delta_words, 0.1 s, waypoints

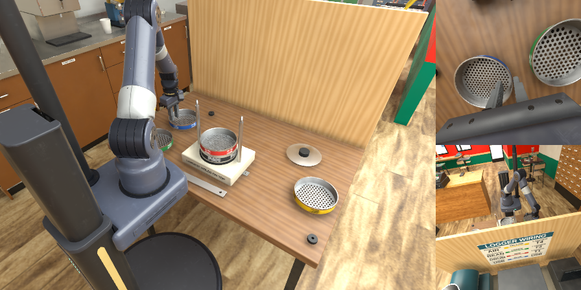R -213 679 1045, 0 100 -1, -57 -1 -82, 24. Base. Camera 758, 0 63 77, 100 1 0

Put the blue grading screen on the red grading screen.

R left 1 down 7 away 1 tipaway 0 B500499500
